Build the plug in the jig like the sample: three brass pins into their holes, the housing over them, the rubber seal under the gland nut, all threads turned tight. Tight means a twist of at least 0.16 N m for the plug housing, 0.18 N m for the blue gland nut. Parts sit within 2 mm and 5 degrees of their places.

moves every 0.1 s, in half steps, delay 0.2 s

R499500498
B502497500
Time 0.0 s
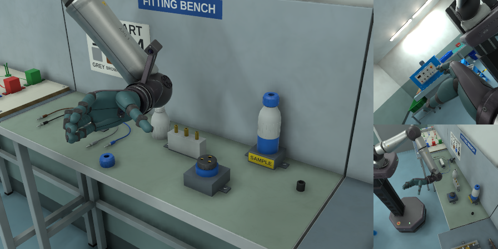C527 R472577393525503403406476475096t515488623i521606624m504606625r487607622l472604602e433515459

B508489500
B516478500
B524468500
B530459500
B535453500
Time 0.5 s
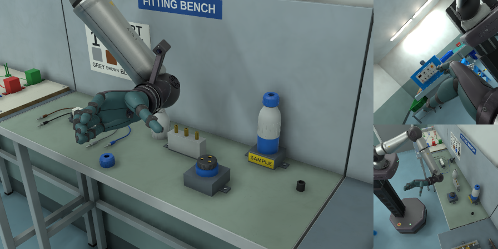C527 R479577391525503403406476475096t515488623i521606624m504606625r487607622l472604602e439516457

B538449500
B539448500
B537449500
B534452500
B530458499
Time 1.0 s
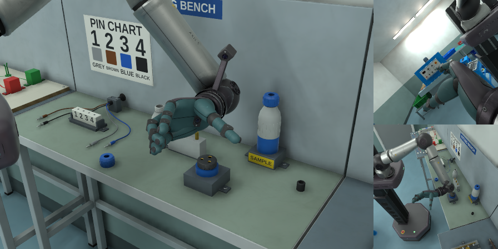C527 R510577381525503403406476475096t515488623i521606624m504606625r487607622l472604602e468516448

B525467499
B517477500
B509488501
hold
hold
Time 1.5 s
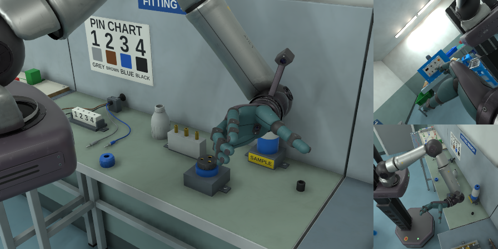C527 R532577374524503403406476476096t515488623i521606624m504606625r487607622l472604602e492515441

hold
hold
hold
hold
hold
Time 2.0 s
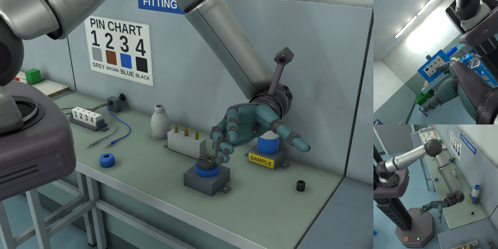C527 R531577374525503403406476475096t515488623i521606624m504606625r487607622l472604602e493515440

hold
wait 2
R499498498e497502500
Re497506500
Re494504499
Re493506497
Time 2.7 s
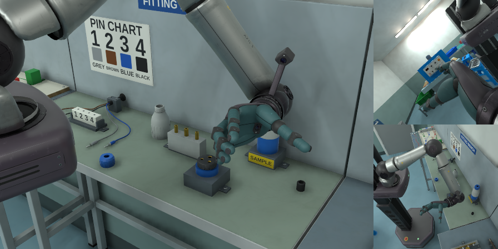C527 R532577374525503403406476475096t515488623i521606624m504606625r487607622l472604602e493515440

Re492506499
Re490508497
Re488510496
Re487512495
Re485512496
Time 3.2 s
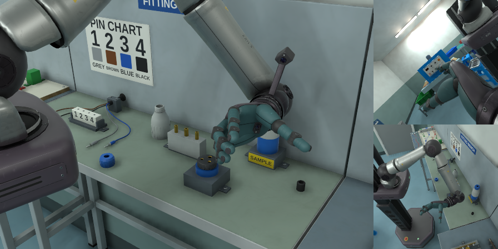C527 R532577374525503403406476475096t515488623i521606624m504606625r487607622l472604602e491516440

Re484514494
Re481516494
R499498498e480518492
Re478518493
Re480518492
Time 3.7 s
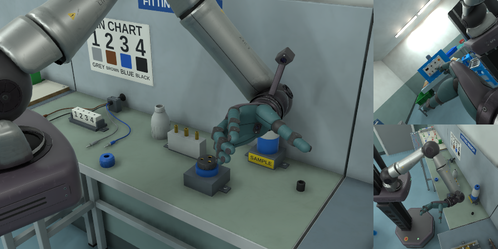C527 R532577374525503403406476475096t515488623i521606624m504606625r487607622l472604602e488519439

Re480520492
Re480520489
Re480522489
Re480522489
Re479522491
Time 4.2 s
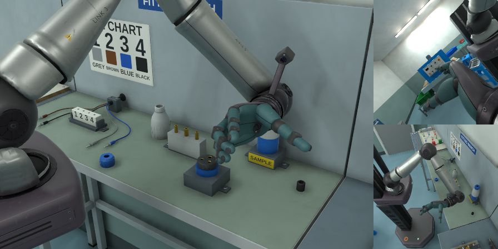C527 R532577374525503403406476475096t515488623i521606624m504606625r487607622l472604602e484522437

Re480524489
Re479524488
Re479526488
Re479528488
Re479528488
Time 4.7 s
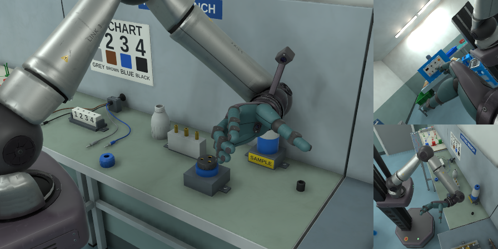C527 R532577374525503403406476475096t515488623i521606624m504606625r487607622l472604602e480526435

Re479530488
R499500498e479530488
Re479532488
Re478532486
Re482530488
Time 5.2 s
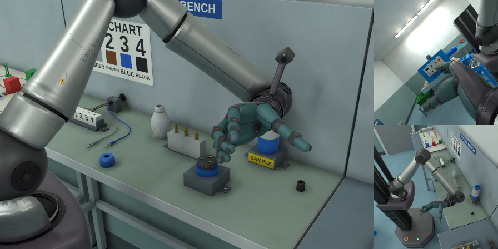C527 R531577374525503403406476475096t515488623i521606624m504606625r487607622l472604602e475531432

Re485526489
Re489522491
hold
R499502498e494516495
Re495514496
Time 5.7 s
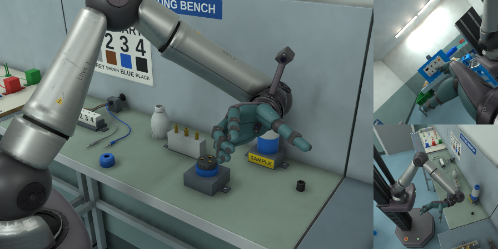C527 R532577374525503403406476475096t515488623i521606624m504606625r487607622l472604602e472536430

hold
hold
hold
hold
hold
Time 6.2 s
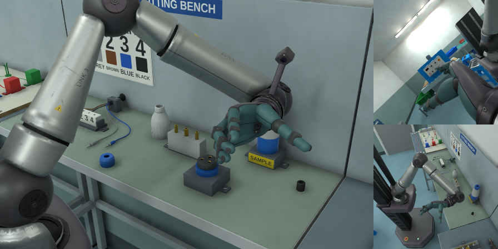C527 R532577374525503403406476475096t515488623i521606624m504606625r487607622l472604602e470539429

Rr500497501
Ri501500500m501500500r500476499l501488505
Ri502500500m502500500r501442481l504457504
Ri502500500r502440455l507437480
Rr503463450l506451456
Rr501489468l502478458
Rr501499489l500498477
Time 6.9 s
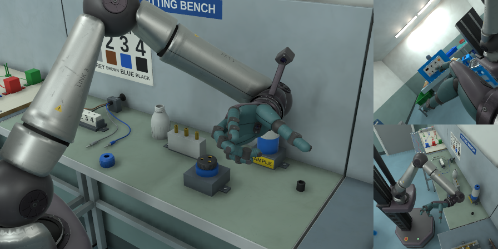C527 R532577374525503403406476475096t515488623i523605624m506606625r489543590l478547596e470539429

Rl500501494
R498500501502500499500t500508501i500489501m500492500r500501495l501501496
R495502511510500498500t500512501i500485501m500488500
R492504527520502493500t500513501i501487500m500488500
R487508551533502491500t500512500i501489500m500488500
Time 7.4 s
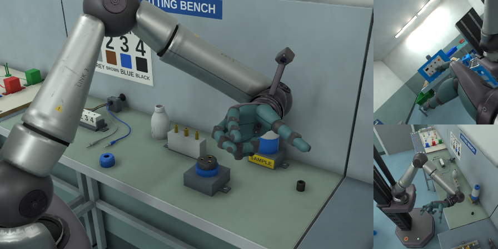C527 R531577374525503403406476475092t515492624i523598626m506602625r490540568l479539561e470539429

R483512573548502488500t500513500i500488500m500488500e464480498
R475514596565502484500t500513500i500488500m500488500e450476501
R470516614577502480500t500512500i500488500m501488500e441474500
R466520626586504479500t500511500i500488500m501488500e441470493
R467522631590506478500t500509500i500488500m500488500e450468481
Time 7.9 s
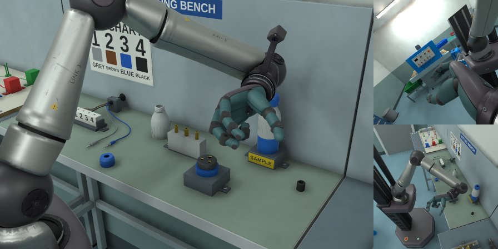C527 R529580387525528407404491472053t515513624i524579625m506582625r490540566l479539560e465535428

R467524631590510478500t500509500i500495500m500489500e458468471
R467524631590514478500t500508500i500496500m500495500
R465526632589518477500t500503500m500496500
R465526632587522478500i500499500m500499500
R465528632584526480500t501508498i499495499m500494498r500500499l500500499
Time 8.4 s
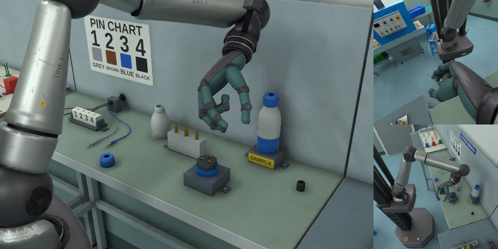C527 R522586414528572436404520480025t515526625i524566626m507567625r490540566l479539560e455529425

R465528632581530483500t500502499i500498499m500498499r500501500l500501500
R465530632580536485500t501509498i499495499m500496499r500500499l500500499
R465530632578540487500t499498501i500502501m500502501r500500501l500500501e467476460
R465532632576544490500e466480463
R465534632573548493500e469482466
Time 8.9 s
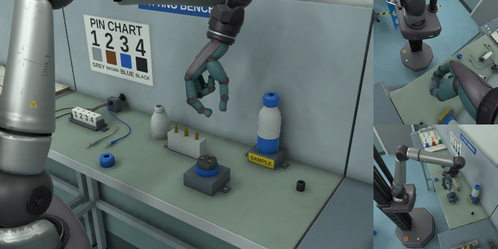C527 R516593442531592477407535514014t516533623i523561625m506562624r490540565l479539559e449523416

R465536632572550498500e475486468
R467536631569552501500t500499500e479488473
R467536631568554503500e482492478
R471540626557556509500
R485548608534558518500
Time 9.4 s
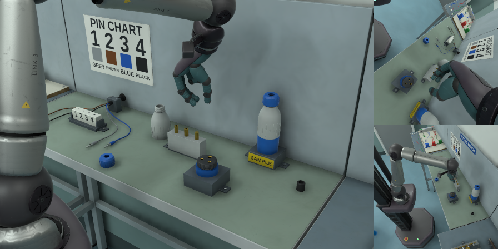C527 R509600470533594512420521556020t515529624i523564626m506565625r490540566l478539560e444520410

R499558586509556530500
R513564564488550542500
R522566546476542549500
R526566533472536551500
R522562524476528546500
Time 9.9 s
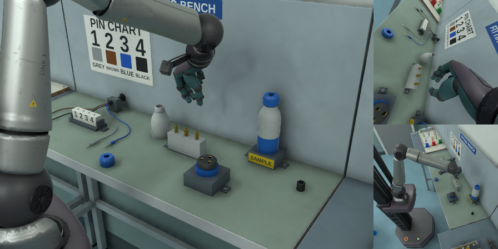C527 R507610490523596515445500584021t515529624i523564626m506565625r490540566l478539560e445522415

R515556514485518530500
R506544505493510517500
R502530499
R500518497e503510515
hold
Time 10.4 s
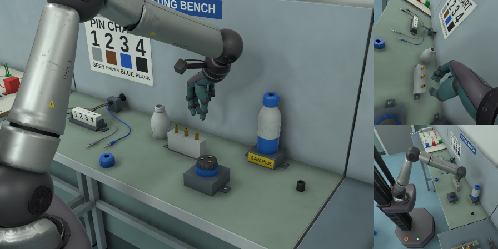C527 R510621494500600500458500591021t515529624i523564626m506565625r490540566l478539560e455532429

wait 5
R499498496
hold
R499496496
hold
hold
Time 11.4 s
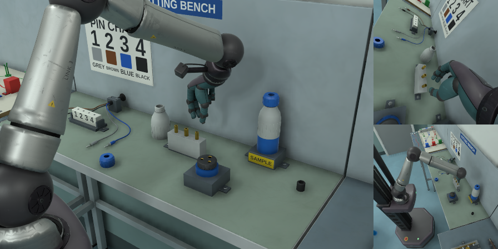C527 R510623493500600500459500591021t515529624i523564626m506565625r490540566l478539560e456533431

hold
R495512493
R491526491
R489544491
R490554492499500498500
R494550495
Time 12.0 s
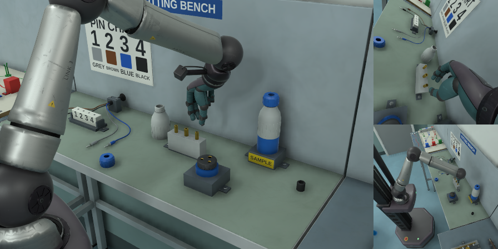C527 R509625493500600500459500591021t515529624i523564626m506565625r490540566l478539560e456533431

R497542495t500505500i500494500m500495500
R498526497
R499516496t500505500i500493499m500495500
Rt500504500i500493499m500495500
Rt500504500m500495500
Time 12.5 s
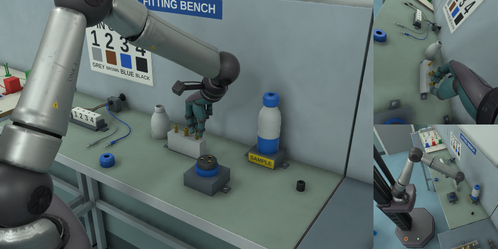C527 R508634492500600500459501591012t515533624i523559626m506560625r490540566l478539560e457535433

Rt500504500i500496500m500495500
Rt500504500i500501500m500495500
Rt500502499i500499499m500499499
Rt501506498i499497499m499497498r500500498l501500498
R499496498r500500497l501500497
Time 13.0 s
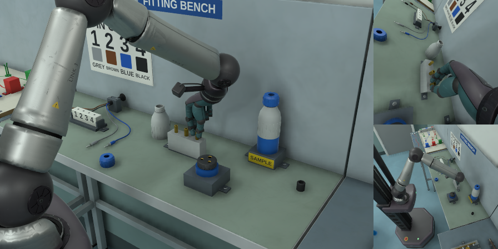C527 R508634492500600500459501591003t515536625i524555625m507555626r490540566l478539560e458535433

R499482498
R499460498r500500497l500500497
R499428498t500505499i500497499r500500497
R499400496r500500497l500500498e473474472
R502376489e468468464
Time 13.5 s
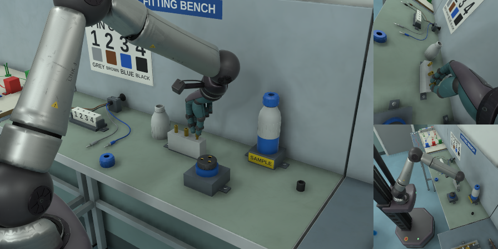C527 R508631492500600499459501591002t515537624i523554625m506555625r490540563l479539556e457534432

R504372471i499497499m500496498r500501498l500501498e470466457
R512398433e479464449
R518438397t499506498e488468445
R525474368r500501499l500501499e495472445
R527496357e500478448
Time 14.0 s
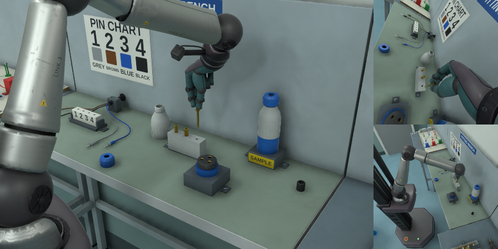C527 R509610487501600500459501591001t515538624i524553625m506555625r490541559l478540554e452528425

R526508362t500506498i499497499r500501499e505484458
R520518379t500507498m500495498r500501499
R515526414i499496499r499501498l500500499
R508530448
R503526476
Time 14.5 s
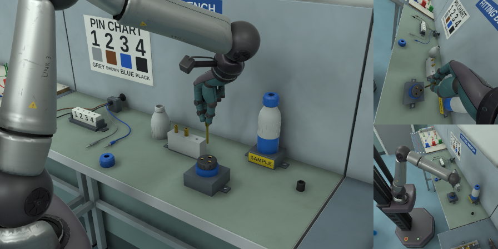C527 R514610461500600500459500591001t515538624i523553625m506555625r490542558l478541553e451524415

R501518492t500508497
Rr500501499l501501499
R499504498
hold
hold
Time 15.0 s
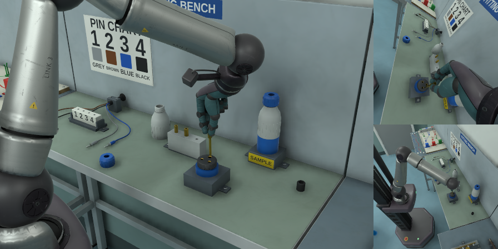C527 R515614457500600500459501591001t515538624i523552625m506555625r490543556l478542551e453524415

hold
R496506498
R496512498
R496520498
R496522498503500500500
R499522498
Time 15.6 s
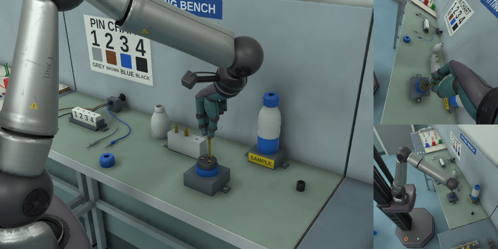C527 R514615457500600499459501591001t515538624i523552625m506555625r490543556l478542551e453524415

R499524498
R500528497502500503500
R501534494503500505500
R501542494
R499548496
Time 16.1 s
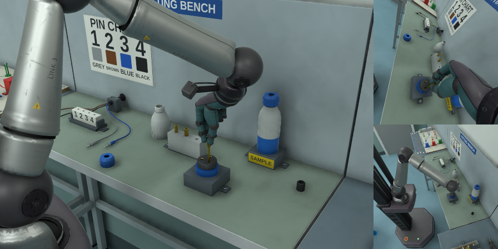C527 R514621457499600501459499591001t515538624i523552625m506555625r490543556l478542551e455525416

R499548496
R499540498t499505499i499497499m500496499e517514520
R500528497t500502500i500499500m500499500
R499516498t500499500i500501500m500501500
Rt500497500i500503500m500503500
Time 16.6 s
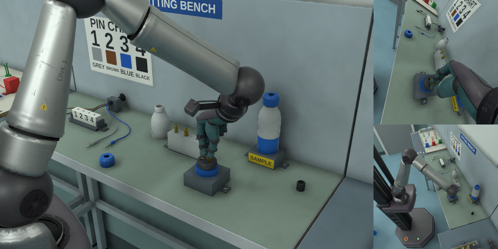C527 R515629457498600502459497591001t515537624i523552625m506555626r490543556l478542551e460528419

Rt500495500i500506500m500505500
Rt500493500i501512500m500507499r500498503l500498502
Rt500496500i500509500r500499503l500499503
Ri500504500m500503500r500498507l501498506
Rr500500504l500499503
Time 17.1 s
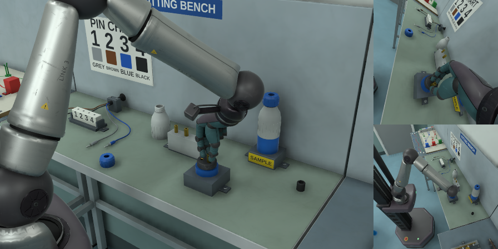C527 R514631457498600502459497591015t515531624i524561625m506562625r490542558l478541552e460529420

R500496497r500500504
R499482498m500499500r500500502l500500502
R498464504t500498500i500502500m500501500r500500502
R488448525502506499500r500500502
R475442552499512498500l501500502
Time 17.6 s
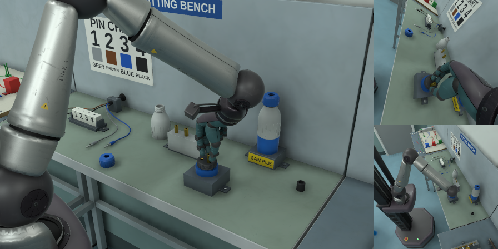C527 R515630457498600502459497591017t515530624i524563625m506563626r490541564l478540557e460528420

R460456582499518498500r500499501
R448476607499524498500e447490508
R440494623499526498500
R438502631499528498500
R437504632499530498500
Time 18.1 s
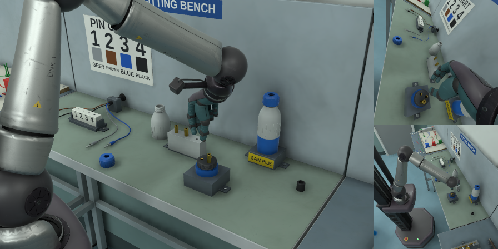C527 R509622470499600501468498595021t514529624i524565625m506565626r490540566l479540559e452525418

R437506630499530498500
R442510619499526498500e462512539
R449516604500522497500e468516542
R466524570502516499500e480516538
R480528538
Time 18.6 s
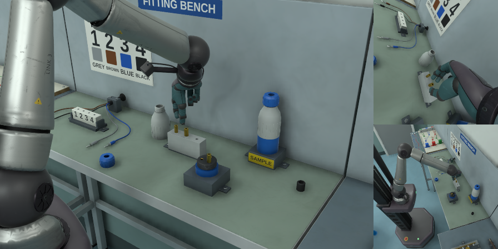C527 R497623496500600500486500599021t514529624i524565625m506565626r490540566l479540559e444526424

R492524513
R498516504
hold
hold
hold
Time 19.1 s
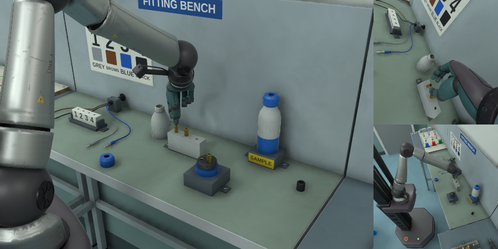C527 R494628503500600500492500600021t514529624i524565625m506565626r490540566l479540559e442528429

hold
R499512496
R500526497
R500534497
R499534498t501505500i500495500m500494500
R498524497
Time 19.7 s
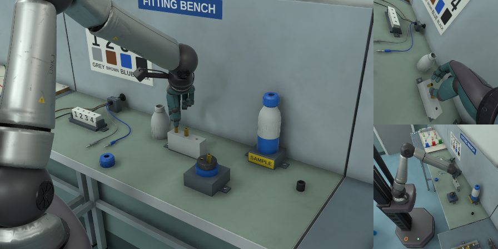C527 R494631503500600500492500600021t514529624i524565625m506565626r490540566l479540559e443529430

Rt500505500i500494500m500494500
Rt500505500i500494500m500494500
Rt500504500i500494500m500494500
Rt500504500i500494500m500494500
Ri500494500m500497499
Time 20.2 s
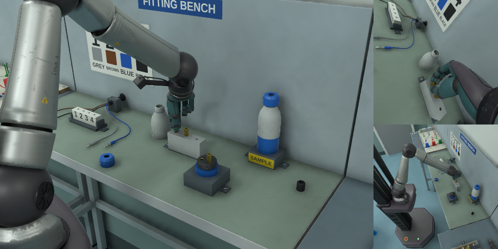C527 R494635503500600500492500600006t515535624i524557626m506556626r490540566l479540559e444530431

Rt500504498i499498499m500498498
Rt501508497i499498498m500497497r500500497l500500497
R500496497t501507497m500497498
R500484497t501507499i499497499m500496499r500500497
R500464497t500506499i499496499r500500497l501501498
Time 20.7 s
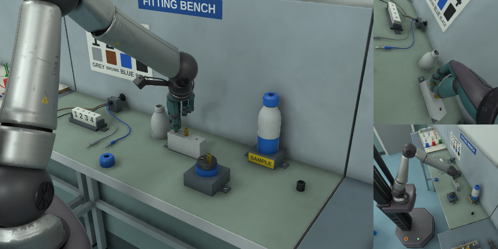C527 R494635503500600500492500600001t515538624i524554626m506554625r490540564l479540558e444530431

R499434498l501501498
R499406496
R504386485r500501498l500500498e469472456
R511380468
R526404436
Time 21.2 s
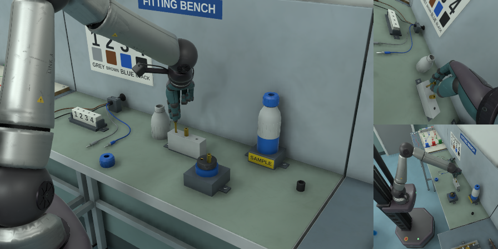C527 R494625503500600500492500600001t516538624i524554626m506553626r490540561l479541555e442528428

R537438403
R547470379
R551488367
R551496364
R551498364e507488461
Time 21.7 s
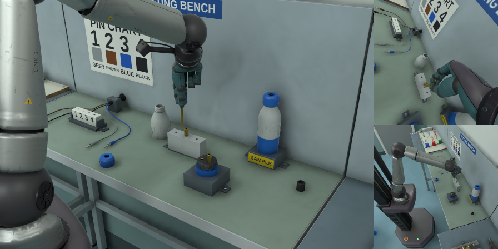C527 R500610488500600501492499600001t516538624i524554626m506553626r490541559l479540553e439522416

R546504375
R541512391
R528520424
R515526455
R503524481
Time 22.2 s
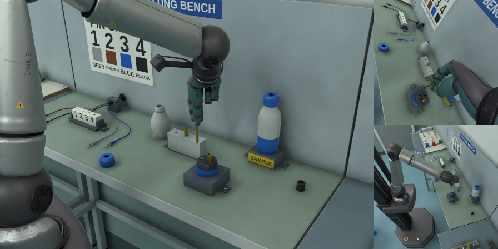C527 R509611464500600501492499600001t516538624i524554626m506553626r490541559l479540553e441519408

R500516493
R500508497
hold
hold
hold
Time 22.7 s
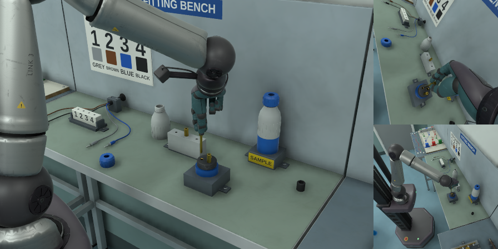C527 R510615461500600500492500600001t516538624i524554626m506553626r490541559l479540553e443520409

hold
R499506498
R500514497
R500520497
R499522496
R499522496
R499524496t499506498r500501499
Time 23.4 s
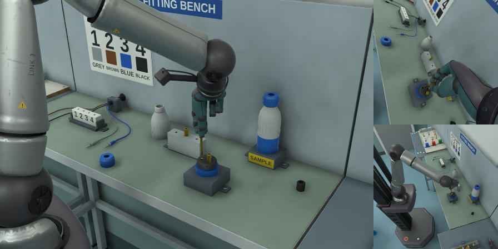C527 R510616461500600500492500600001t516538624i524554626m506553626r490541559l479540553e444520410

R500528497
R499534498
R499542498
R498548497
R499546496
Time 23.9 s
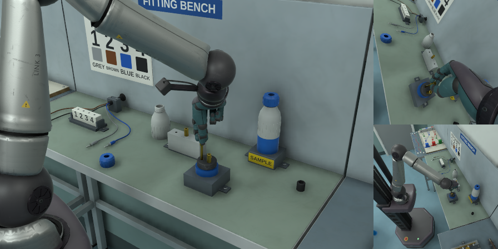C527 R511622461500600500492500600001t515538624i524554626m506553626r490542559l479540553e446522412

R499540496t499504499i499497499m500498499
R499528498t500502500i500499500m500499500
Rt500499500i500501500m500501500e505508514
R499508498t500497500i500503500m500503500
Rt500495500i500505500m500505500
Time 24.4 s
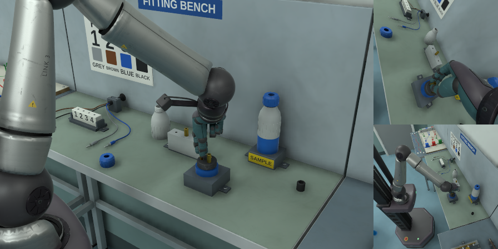C527 R511630460500600500492500600002t515537625i524554626m506554626r490542559l479540553e450524416

Rt500492499i500509499m500510499r500500502l500500502
Rt500496499i500507499r500500503
Rt500498500i500504500m500504500r500500504
Rl500500502
R499496498i500499500m500499500
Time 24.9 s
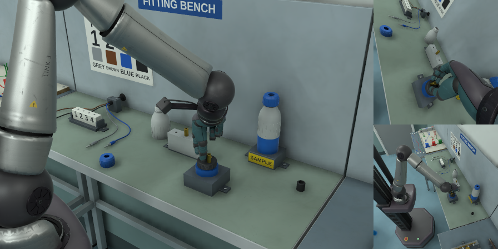C527 R510632460500600500492500600017t515530624i524563625m506563625r490542560l478540555e450524417

R499482498t500501500r500500502l500500502
R500466503502498499500t500499500i500501500m500502500
R495448518502490499500m500502500l500500502
R489440537500482500500r500499501
R482454564500470500500t500499500
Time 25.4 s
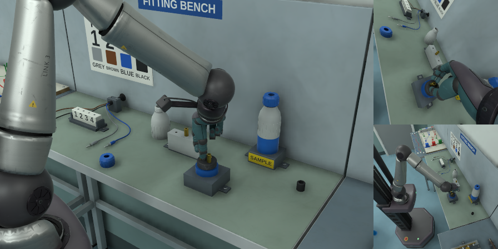C527 R510630461500600500492500600018t515530624i524563625m506563625r490542564l478540557e449524416

R478474587500460500500r500499501l501499501
R472494600500454500500r500499501e519528558
R471502606500450500500
R471504608500450500500
R471506606500450500500
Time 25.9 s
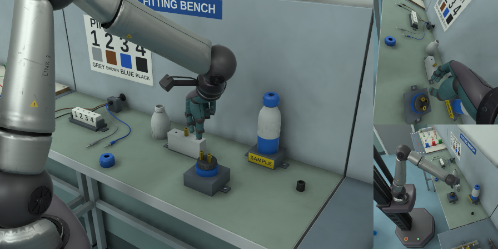C527 R507622473500600500472500596021t515529624i524565625m506565625r490540565l479539559e449525419

R474512599500454500500
R476518585500462500500
R484524558500474500500
R492526530
R495522511
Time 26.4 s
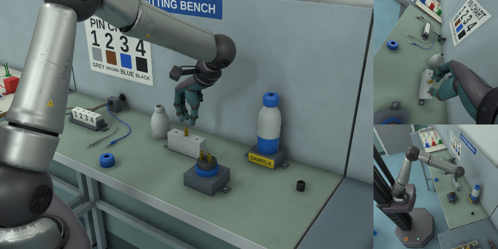C527 R502624494500600500443501582021t515529624i524565625m506565625r490540566l479539560e454533432

R498516501
hold
hold
hold
hold
